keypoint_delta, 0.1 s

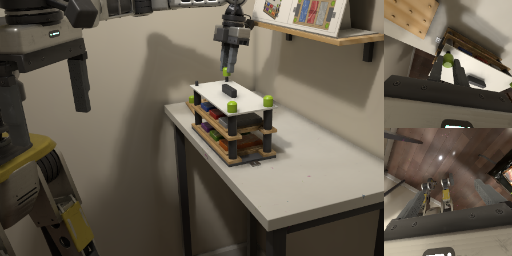R -186 170 488, 0 100 0, -37 0 -93, 110. L 90 285 1193, -16 98 -11, 55 0 -83, 23. Base. Camera 465, -2 37 93, 100 5 0

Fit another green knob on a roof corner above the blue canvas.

L500505500494500509505500492 B500500500
